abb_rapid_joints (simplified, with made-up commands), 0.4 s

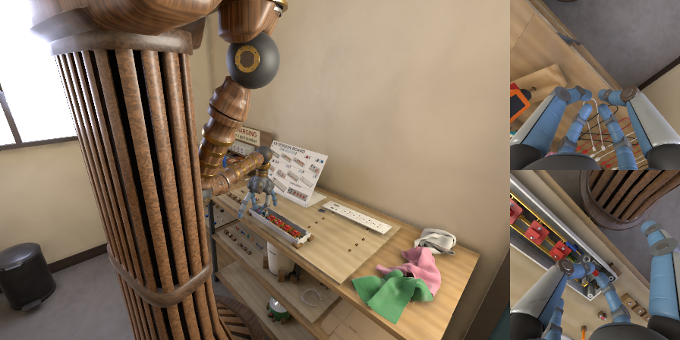R joints 63 -29 -71 110 -27 -104 -78, 410 -3 57, -10 2 -100, 19 98 0, 9, tips 0 -14 178, 115 0 177, 0 15 178, -116 0 177. L joints 89 79 -117 94 76 -64 0, 495 653 130, 0 0 -100, -98 18 0, 24, tips 0 22 179, 21 0 179, 0 -21 179, -22 0 179. Torso joints 510. Camera -393 -626 677, 72 58 -37, 63 -78 0
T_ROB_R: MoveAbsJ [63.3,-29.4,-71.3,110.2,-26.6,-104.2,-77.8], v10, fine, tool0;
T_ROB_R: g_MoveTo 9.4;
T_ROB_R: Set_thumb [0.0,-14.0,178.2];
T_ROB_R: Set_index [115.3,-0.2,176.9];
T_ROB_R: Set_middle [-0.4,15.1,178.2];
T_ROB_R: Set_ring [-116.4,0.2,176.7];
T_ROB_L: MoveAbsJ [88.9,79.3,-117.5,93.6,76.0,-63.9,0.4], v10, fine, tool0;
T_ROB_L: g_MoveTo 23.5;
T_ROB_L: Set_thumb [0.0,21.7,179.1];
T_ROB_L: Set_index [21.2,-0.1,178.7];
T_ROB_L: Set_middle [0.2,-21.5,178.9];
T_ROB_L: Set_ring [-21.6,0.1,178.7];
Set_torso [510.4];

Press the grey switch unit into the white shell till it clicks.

T_ROB_R: MoveAbsJ [63.3,-29.3,-71.2,109.9,-26.4,-104.0,-77.7], v10, fine, tool0;
T_ROB_R: g_MoveTo 11.6;
T_ROB_R: Set_thumb [0.0,-14.9,178.1];
T_ROB_R: Set_index [115.0,-0.2,177.0];
T_ROB_R: Set_middle [-0.4,16.2,178.3];
T_ROB_R: Set_ring [-116.0,0.2,176.9];
T_ROB_L: g_MoveTo 23.7;
T_ROB_L: Set_index [20.7,-0.2,178.4];
T_ROB_L: Set_middle [0.2,-21.6,178.9];
T_ROB_L: Set_ring [-21.6,0.0,178.7];
